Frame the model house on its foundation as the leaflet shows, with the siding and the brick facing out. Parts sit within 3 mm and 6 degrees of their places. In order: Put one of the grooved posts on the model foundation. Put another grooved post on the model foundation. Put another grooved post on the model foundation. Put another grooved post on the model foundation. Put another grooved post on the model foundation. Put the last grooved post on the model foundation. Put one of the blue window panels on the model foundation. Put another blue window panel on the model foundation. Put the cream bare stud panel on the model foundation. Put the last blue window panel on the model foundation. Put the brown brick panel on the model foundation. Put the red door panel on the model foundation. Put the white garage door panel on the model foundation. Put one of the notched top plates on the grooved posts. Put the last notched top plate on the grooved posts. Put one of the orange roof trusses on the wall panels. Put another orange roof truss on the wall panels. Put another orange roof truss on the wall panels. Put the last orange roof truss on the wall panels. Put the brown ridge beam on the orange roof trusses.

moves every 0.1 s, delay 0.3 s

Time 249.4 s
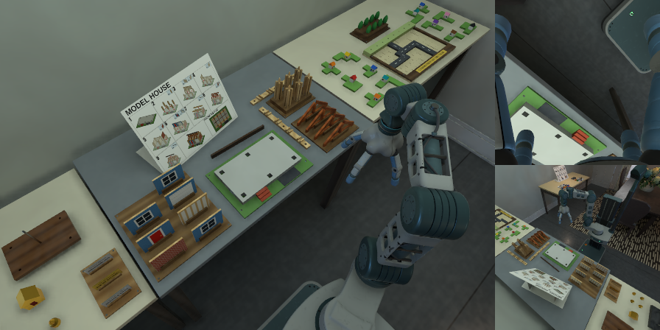C555 R595698387500600500425500434161t500407658i593500658m500593658r407500658e592641317

hold
R500497500
R500491500e500491500
R500483500e500482500
R500475500e500477500
R500471500e499477499
R500472500e499477499
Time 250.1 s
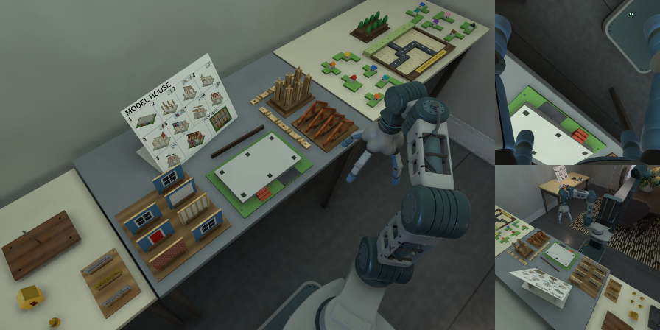C555 R595695387500600500425500434161t500407658i593500658m500593658r407500658e592640317

R500474500e499477500
R500475500e500477500
R499478500e501477501
R500484500e502479502
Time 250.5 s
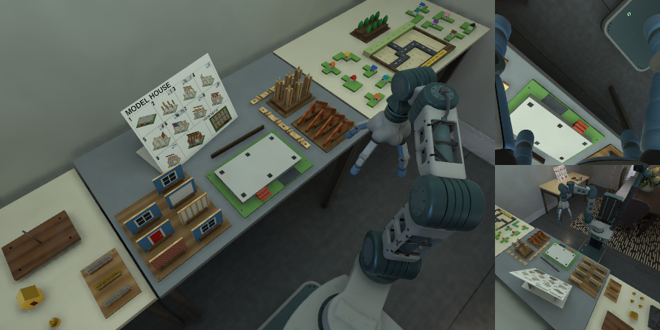C555 R595684387501600500425501434161t500407658i593500658m500593658r407500658e592630316

R500492500e501488502
hold
hold
hold
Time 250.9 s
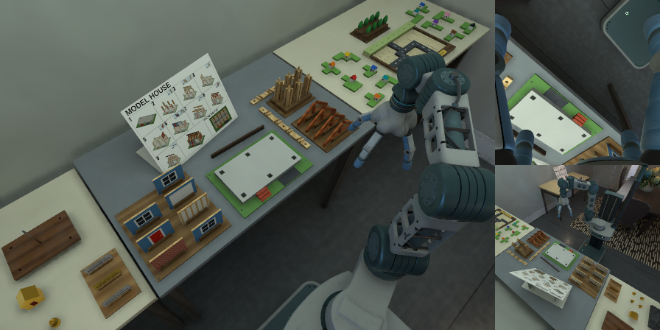C555 R595676387500600500425500434161t500407658i593500658m500593658r407500658e592621317

hold
hold
B500500494
B500500484
B500500471
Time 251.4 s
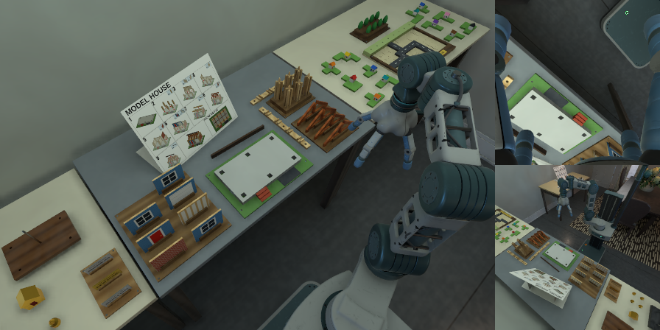C555 R595676387500600500425500434161t500407658i593500658m500593658r407500658e592620317

R501500500 B500500460
B500500451
R501501499 B500500443
R501501499 B500500435
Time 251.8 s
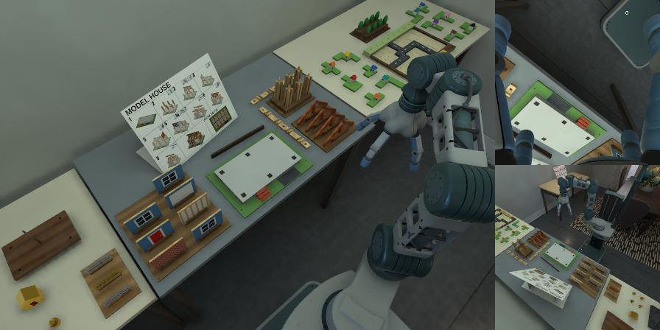C555 R602676386500600500421500439161t500407658i593500658m500593658r407500658e594620316

B500500429
R501500500 B500500425
B500500423
B500500422
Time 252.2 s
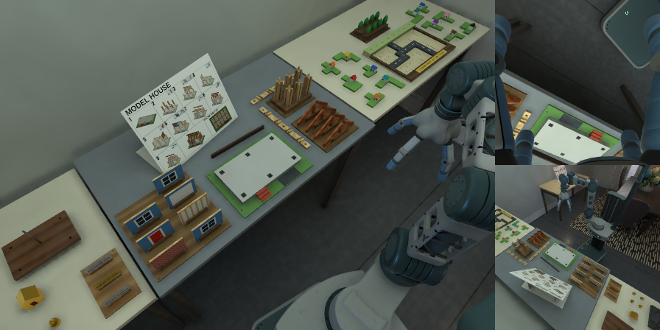C555 R620676380500600500413500451161t500407658i593500658m500593658r407500658e602620313

B500500423
B500500426
B500500430
B500500436
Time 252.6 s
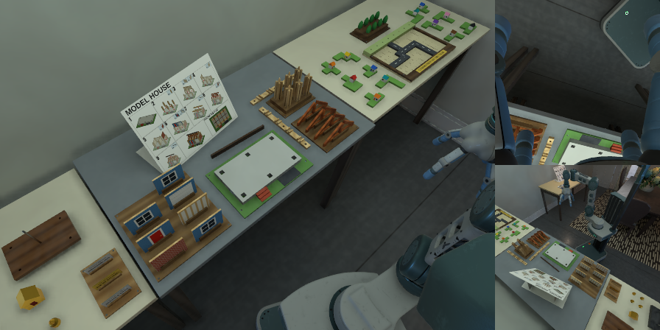C555 R648676366500600500403500476161t500407658i593500658m500593658r407500658e612620306

B500500444
B500500453
R499499501 B500500463
B500500474
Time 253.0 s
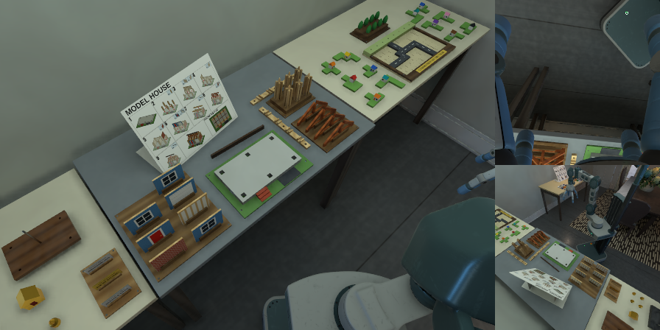C555 R666676349500600500400500496161t500407658i593500658m500593658r407500658e619620298

R499499501 B500500485
R499499501 B502500495
B508500500
B518500501
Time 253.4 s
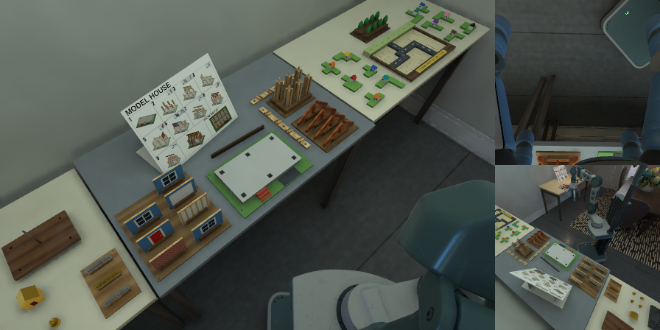C555 R674676340500600500400500506161t500407658i593500658m500593658r407500658e622620293

B528500501
B538500501
B547500501
B554500500
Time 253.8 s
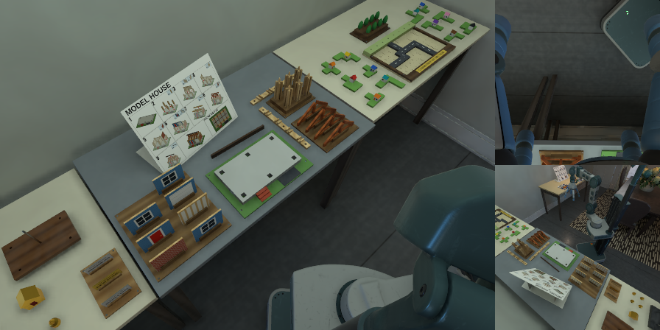C555 R674676345500600500400500507161t500407658i593500658m500593658r407500658e622620296

B560500500
B564500500
B567500500
B567500500
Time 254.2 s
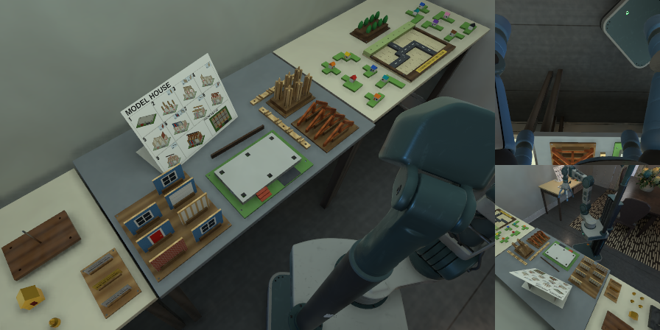C555 R676676367500600500400500507161t500407658i593500658m500593658r407500658e624620316

B566500500
B563500500
B558500500
B551500500
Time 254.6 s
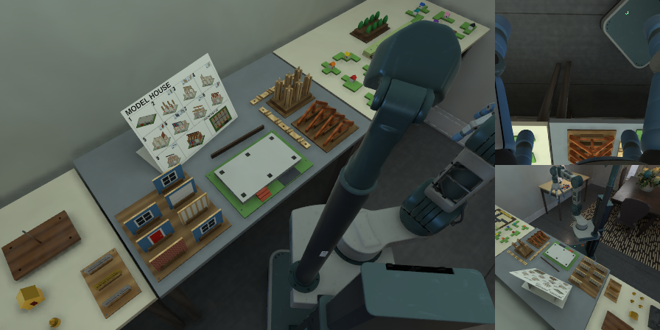C555 R678676396500600500400500507161t500407658i593500658m500593658r407500658e626620345

B543500500
B535500500
B525500500
B514500500
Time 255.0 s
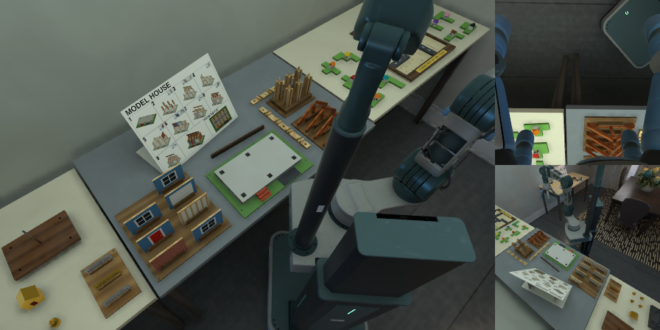C555 R679676420500600500400500507161t500407658i593500658m500593658r407500658e627620370

B505500501
B500500508
B499500520
R499500501 B500500533
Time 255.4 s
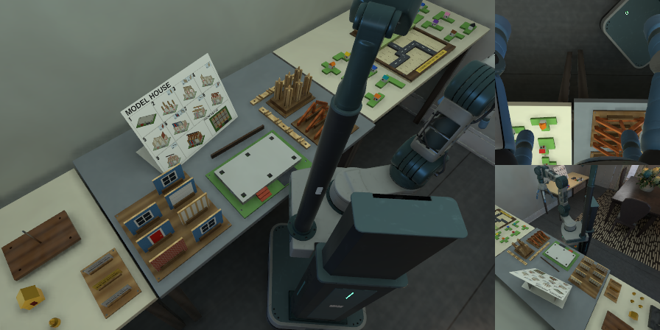C555 R680676430500600500400500507161t500407658i593500658m500593658r407500658e628620382

B500500544
R499500501 B500500553
B500500560
B500500567
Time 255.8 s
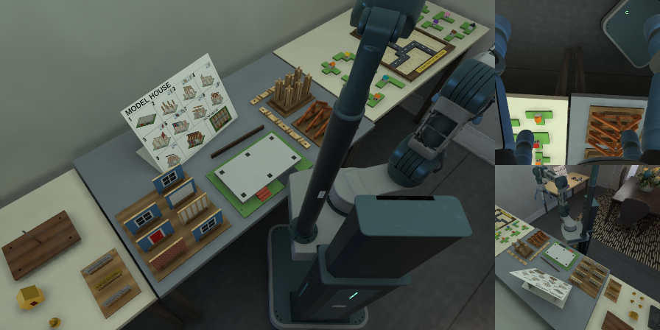C555 R675676436500600500400500500161t500407658i593500658m500593658r407500658e627620384

B500500572
B500500576
R499500501 B500500577
B500500578
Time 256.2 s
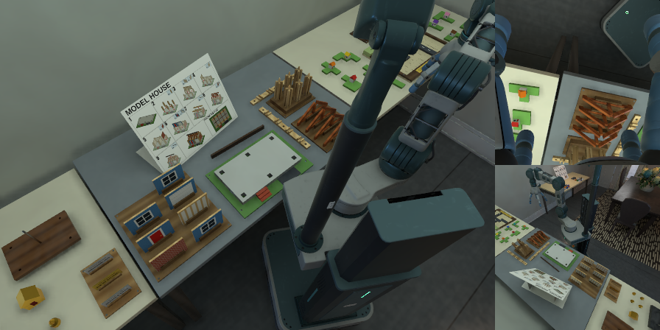C555 R658676452500600500402500481161t500407658i593500658m500593658r407500658e621620391

B500500576
B500500572
B500500565
R501500499 B500500558
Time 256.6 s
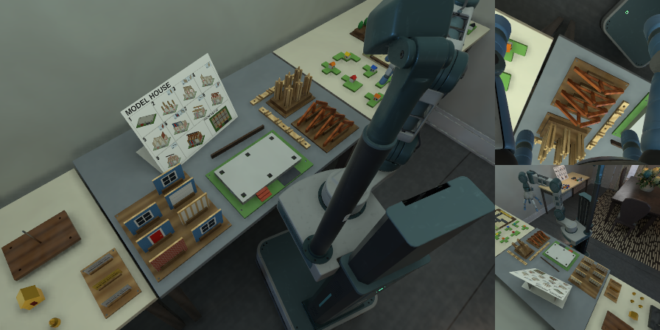C555 R634676467500600500409500458161t500407658i593500658m500593658r407500658e612620399

B500500550
B500500540
B500500529
R501500500 B500500517
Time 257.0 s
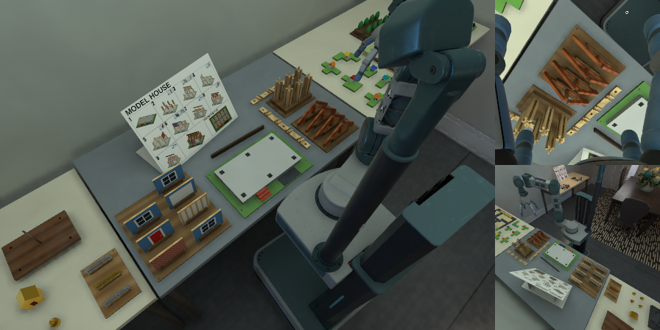C555 R614676473500600500418500443161t500407658i593500658m500593658r407500658e604620404

B500500507
hold
hold
B500500500
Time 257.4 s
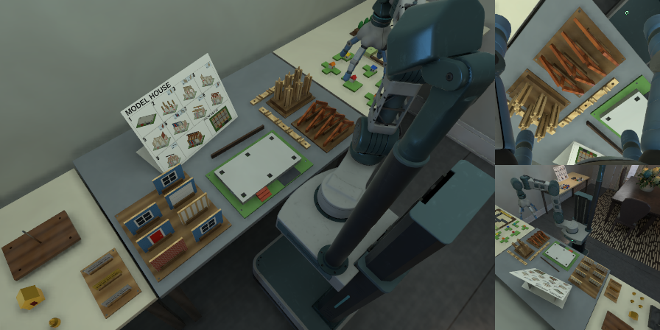C555 R603676476500600500423500436161t500407658i593500658m500593658r407500658e599620406

R499501501
R499505502500500501500
R498510503e508500500
R497514504500500502500e513501500
R497518504e514501500
R497521503e512501500
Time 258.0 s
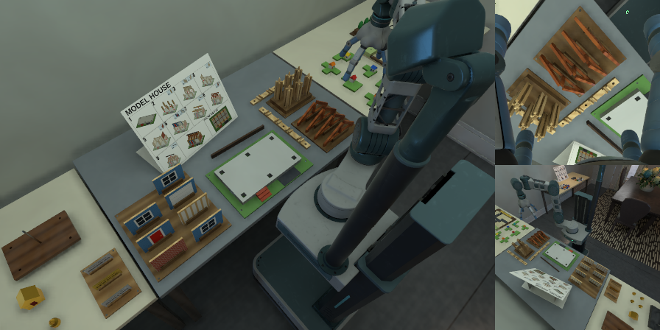C555 R603677476499600500424500436161t500407658i593500658m500593658r407500658e599620406

R497522501e511501499
R498520499e509501498
R498518497500500499500e507502497
R498515497500500498500e505502497
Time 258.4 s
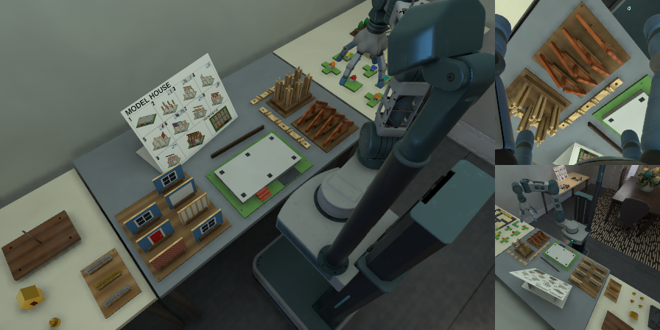C555 R601684478498600500424498436161t500407658i593500658m500593658r407500658e604620406

R499509498
R500504499501500499500
hold
hold
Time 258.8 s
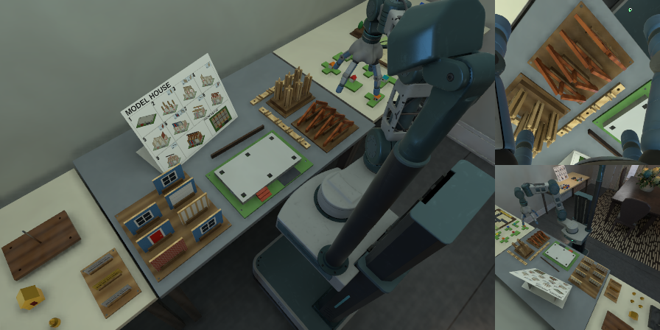C555 R601692477499600499423499436161t500407658i593500658m500593658r407500658e607621406

R499499500t500501500i499500500m500499500r501500500
R494498503t500512500i488500500m500488500r512500500
R487496506
R480498509t500511499i489500499m500489499r511500499
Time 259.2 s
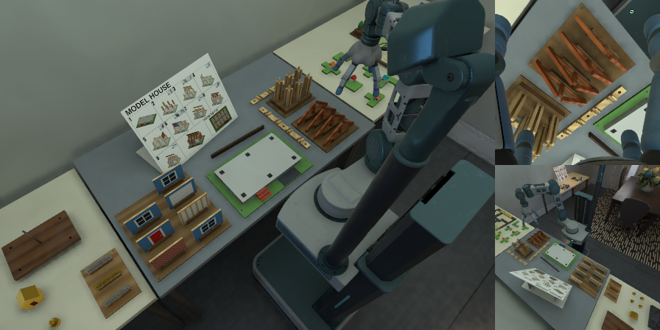C555 R601693477500600500423500436161t500407658i593500658m500593658r407500658e607621405

R475501511t500511499i490500499m500490499r510500499
R471505513t500512500i489500500m500489500r511500500
R468508515t500513500i488500500m500488500r512500500
R466509516t500513500i488500500m500488500r512500500
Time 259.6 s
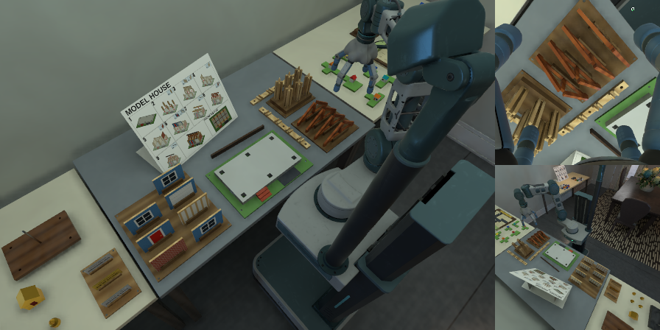C555 R596692479500600500423500436144t500419658i582500658m500582658r418500658e606621407

R466510516t500512500i488500500m500488500r512500500
R466510515t500512500i488500500m500488500r512500500
R466509515t500512500i488500500m500488500r512500500
R466509515t500512500i488500500m500488500r512500500
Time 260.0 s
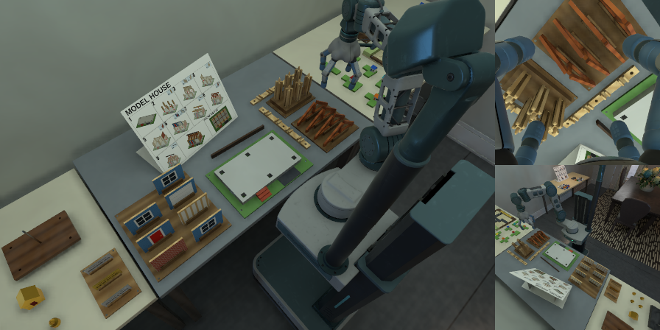C555 R583695485500600500423500436116t500434657i569500658m500569658r431500658e600622415

R466510516t500512500i488500500m500488500r512500500
R466510516t500512500i488500500m500488500r512500500
R467510516t500512500i488500500m500488500r512500500
R467510515t500512500i488500500m500488500r512500500e482511520
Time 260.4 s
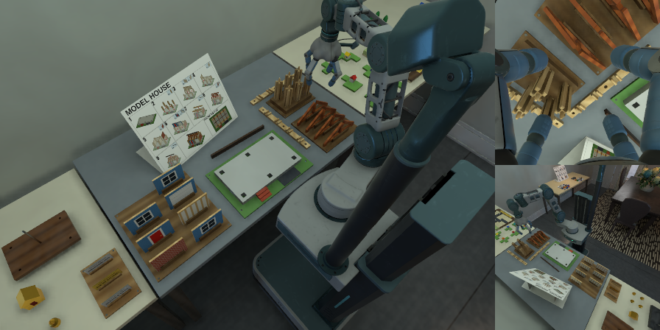C555 R569699491500600500423500436087t500449657i555500658m500555658r445500658e593624424

R468510514t500512500i488500500m500487500r513500500
R473511512t500510500i488500500m500488500r513500500
R477511510t500505500i488500500m500488500r512500500
R484512507t500503500i494500500m500494500r506500500
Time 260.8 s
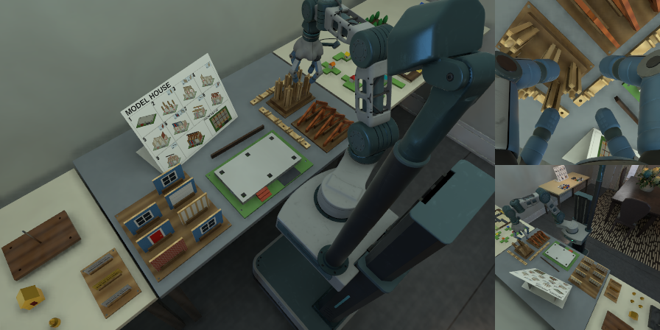C555 R555703498500600500423500436058t500464657i541500658m500541658r459500658e584628433

R491512505i495500500m500495500r505500500
R496508503t500506498i493500497m500493497r507500497
Rt500501500i499500500m500499500r501500500
Ri499500500m500499500
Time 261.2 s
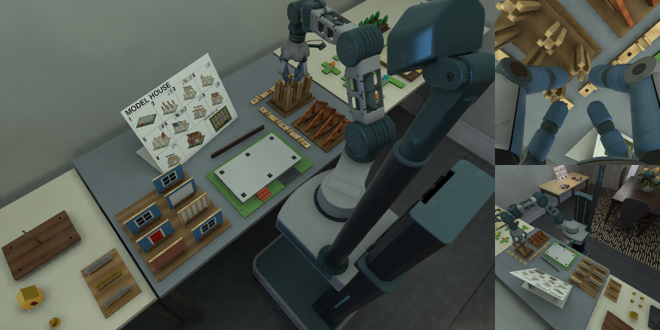C555 R545708502500600500424500436036t500473658i528500658m500528658r472500658e577632439

Rm500502501r498500501
hold
R501503497
R503508494
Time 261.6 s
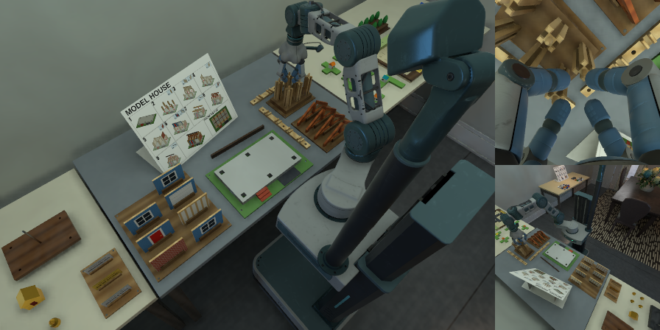C555 R544710503500600500423500436030t500476657i525500657m500525657r475500657e576632440

R504512493
R503515495
R501517498
R500519499
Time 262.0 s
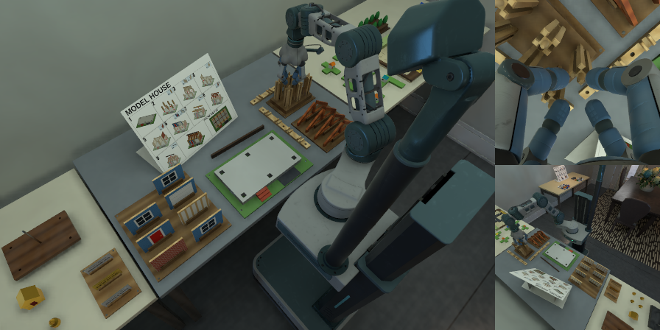C555 R545712501500600500423500436032t500475657i525500657m500526657r475500657e577632439

R500518500500499500500
R500515500
R500510500
R500505499
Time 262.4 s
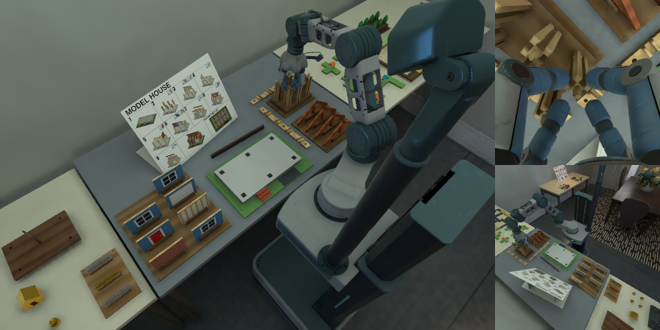C555 R545720500500600500424500436032t500475657i525500657m500526657r475500657e577633439

hold
R500500500
hold
Rt500505500i495500500m500495500r505500500
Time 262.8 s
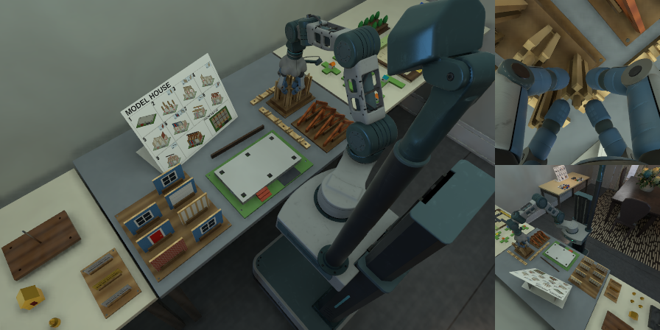C555 R545723500500600500424500435032t500475657i525500657m500526657r475500657e577634440

R500501500
R499503501t500505500m500495500r505500500
Rt500505500i495500500m500495500r505500500
Rt500505500i495500500m500495500r505500500
Rt500501500i498500500m500499500r501500500
Rt500504498i495500497m500494497r506500497
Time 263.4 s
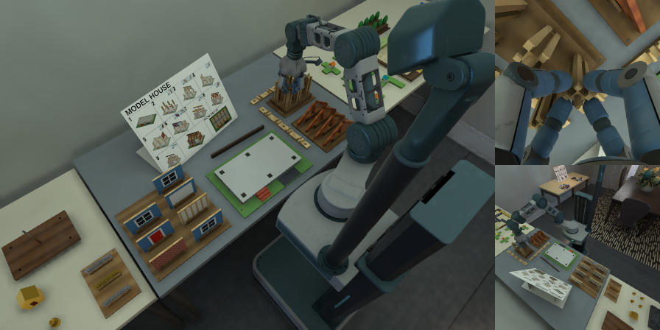C555 R545724500500600500424500435023t500480657i521500657m500521657r479500657e577634440

Rt500507496i489500494m500488494r512500494
Rt500510494i485500491m500484491r516500491
Ri486500493m500485492r515500492
hold
Rm500486493r514500493
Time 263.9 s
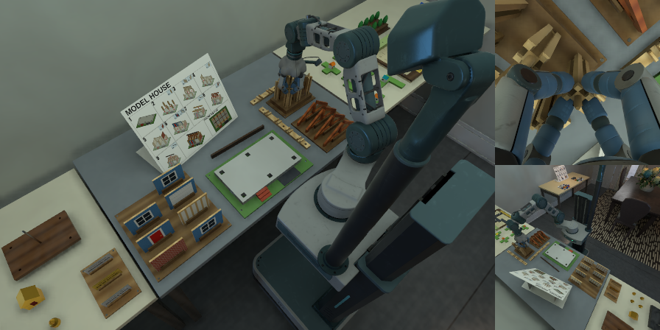C555 R545724500500600500424500435019t500482658i519500657m500519658r481500658e577634441

R500494500t500509496
R500482500
R497472493
R492467481
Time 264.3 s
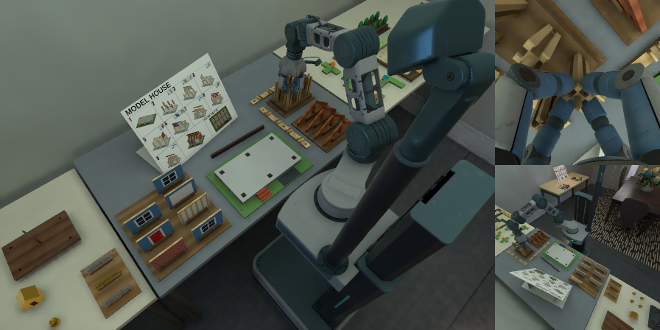C555 R545724500500600500424500435018t500482657i518500657m500519657r482500657e577634441

R486474468
R482487458
R480497452
R479500450
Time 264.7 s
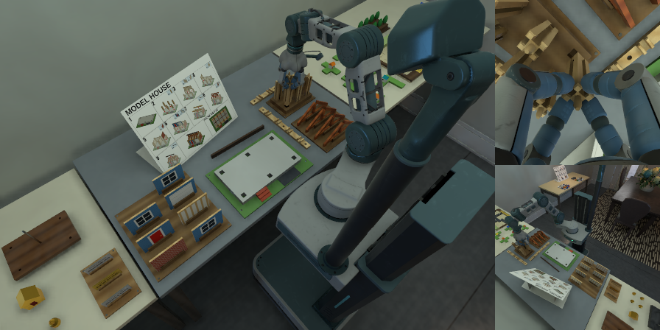C555 R543714497500600500424500435018t500482657i518500657m500519657r482500657e578630436

R478501449
R478501449
R478501449
R479501450
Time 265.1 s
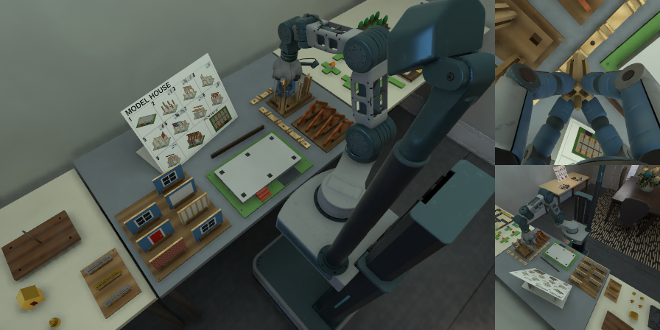C555 R536711478500600501424501435018t500482657i518500657m500519657r482500657e579625424

R479501450
R479501450
R478501449
R478501449
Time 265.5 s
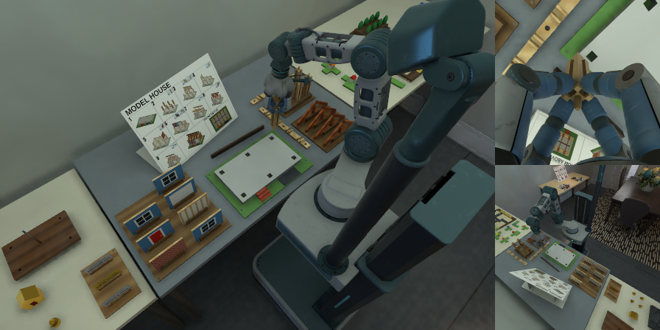C555 R527711457500600501424501435018t500482657i518500657m500519657r482500657e581622415

R478501450
R479501450e492502494
R479501450
R480501449
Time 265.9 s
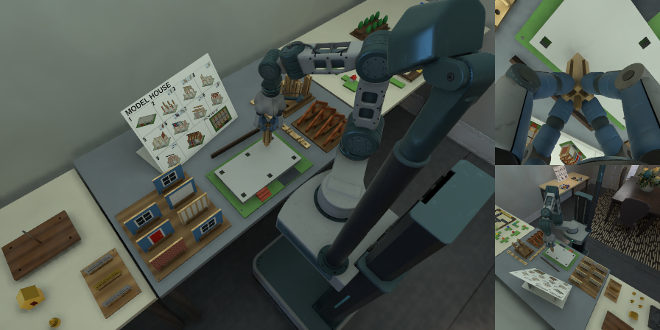C555 R518712436500600501424501435018t500482657i518500657m500519657r482500657e581620411

R478501450
R478501450
R479501450
R479503451
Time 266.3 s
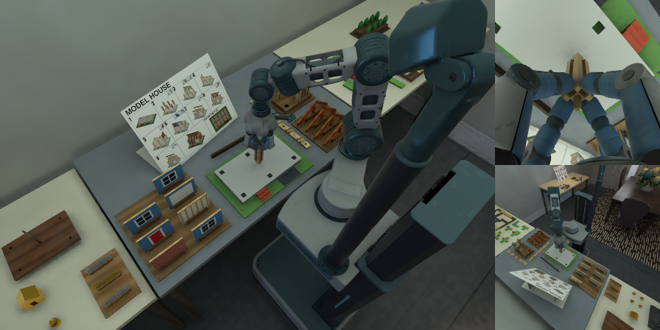C555 R509712414500600501424501435018t500482657i518500657m500519657r482500657e576621409

R482507460
R489511474
R495511487
hold
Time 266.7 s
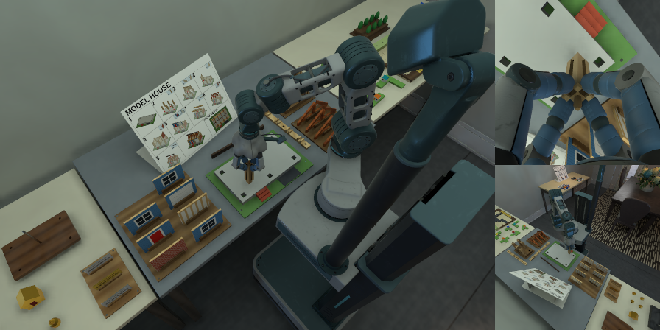C555 R500713394500600501424501435018t500482657i518500657m500519657r482500657e566622406

hold
hold
hold
R498502501
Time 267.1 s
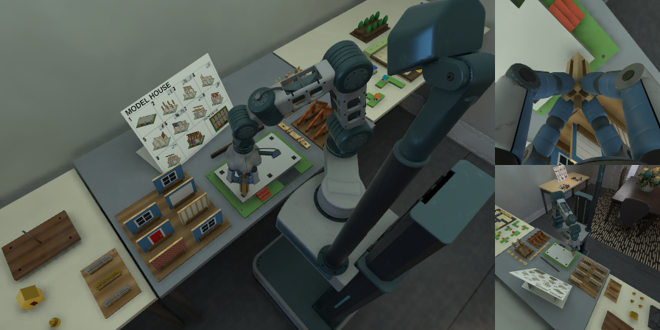C555 R497717386500600501424501435018t500482657i518500657m500519657r482500657e561623404

R497504501
R498507500
R500509500500501501500
R500510500
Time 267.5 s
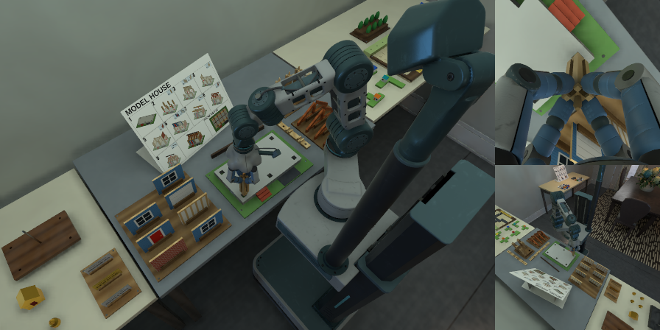C555 R497717386500600500424500435018t500482657i518500657m500519657r482500657e561623405

R500510500500500500500
R500510500
R500509500
hold
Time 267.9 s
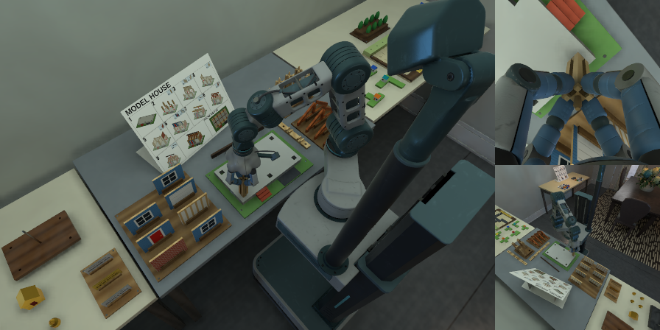C555 R497721386499600500423500436018t500482657i518500657m500519657r482500657e559623404

hold
hold
Rt500507497i490499495m500489495r511499495
Rt500502499i496500498m500496498r504500498
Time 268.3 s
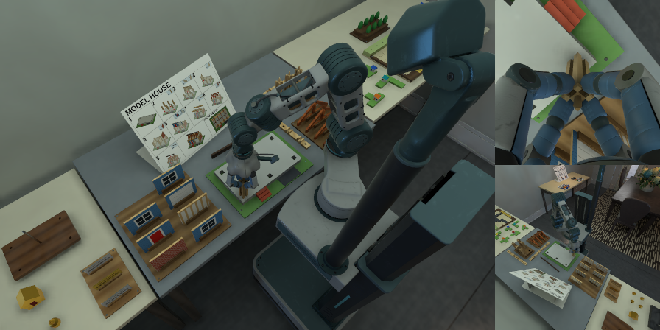C555 R497724386500600500424500435018t500482657i518500657m500519657r482500657e558624404

Rt500499500i501500500m500501500r499500500
Rt500497500i503500500m500503500r497500500
R500500500t500495500i505500500m500505500r495500500
hold
Rt500497500
R500492500t500498500i502500500r498500500
R500480500m500501500
R502469507r499500500
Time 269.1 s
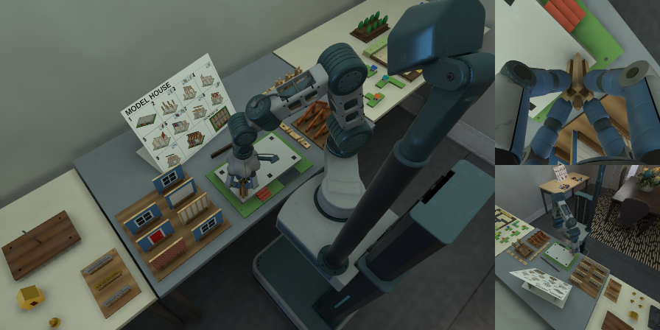C555 R497724386500600500424500435026t500478657i522500657m500523657r478500657e558624404

R506465520
R511472535
R515486547
R517497553
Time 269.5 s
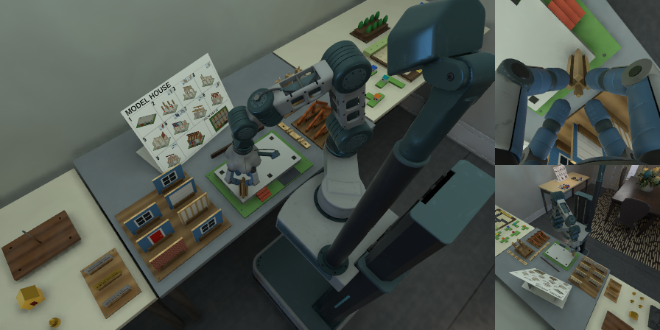C555 R497717387500600500424500435031t500475657i525500657m500525657r475500657e561623405

R518501556
R517500556
R517501556
R517501556
